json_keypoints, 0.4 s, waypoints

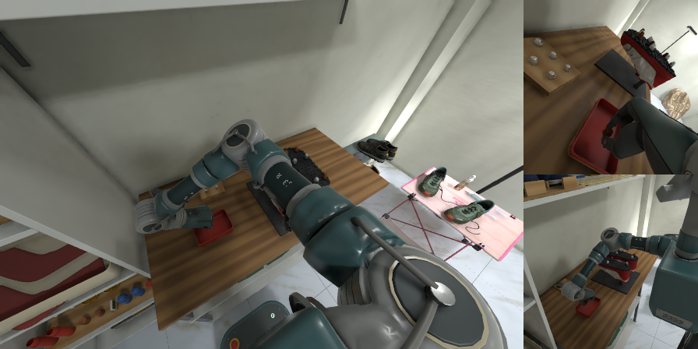R 475 -3 62, 0 -1 -100, 1 -100 1, 4, tips 16 34 124, 16 59 126, 7 45 62, -10 43 56, -22 41 51. Base. Head -30 49. Camera 122 -40 677, 57 -33 -76, -50 -87 0
{"arm": {"points": [474.7, -2.4, 181.9, 474.8, 8.8, 61.8, 475.1, -14.9, 62.0], "thumb": [15.6, 33.5, 124.2], "index": [15.6, 59.2, 125.7], "middle": [6.8, 45.3, 62.3], "ring": [-10.5, 42.7, 55.8], "little": [-21.9, 41.3, 51.0]}, "base": [0.0, 0.0, 0.000], "head": [-0.525, 0.855]}

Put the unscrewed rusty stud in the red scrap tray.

{"arm": {"points": [473.4, -2.4, 169.0, 473.4, 6.9, 49.0, 473.7, -13.1, 49.1], "thumb": [16.9, 49.6, 118.8], "index": [18.4, 41.5, 119.0], "middle": [6.7, 45.3, 62.2], "ring": [-10.7, 42.9, 55.4], "little": [-21.3, 40.8, 51.3]}, "base": [-0.1, 0.0, -0.001]}
